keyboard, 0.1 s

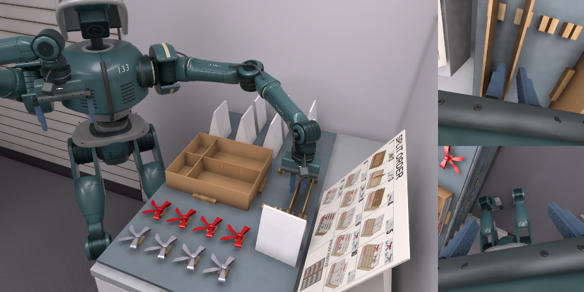R -397 472 820, 0 100 0, -93 0 -37, 110. L 251 715 835, 1 100 0, -92 0 39, 20. Base. Camera 778, 1 55 83, 100 -1 0

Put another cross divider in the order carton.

L> x20
